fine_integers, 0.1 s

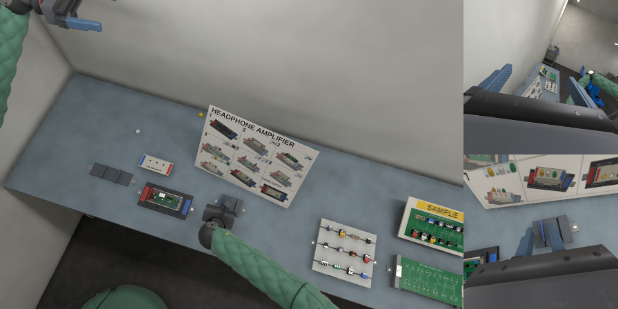R 667 -360 61, 71 -3 -70, -4 -100 0, 29. L 893 23 661, 15 -99 -7, -98 -16 14, 110. Camera 374 -404 1230, 39 5 -92, 26 -96 5
66680,-36008,6104,28806,-579,12117,2937,89342,2309,66051,14361,-10643,11829,11000

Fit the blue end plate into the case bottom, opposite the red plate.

67175,-36047,5399,28800,-563,12126,2937,89327,2329,66057,14349,-10640,11842,11000
